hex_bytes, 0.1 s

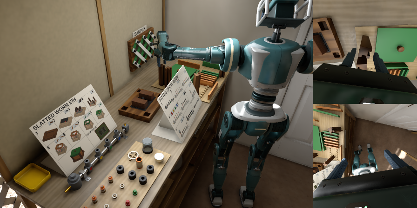R 730 503 1550, 0 100 0, 100 0 -7, 110. L 31 797 1570, 0 100 0, 70 0 71, 51. Base. Camera 1835, -1 59 80, 100 1 0

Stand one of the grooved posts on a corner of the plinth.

80080080080080080000080480488E800800800884800800800
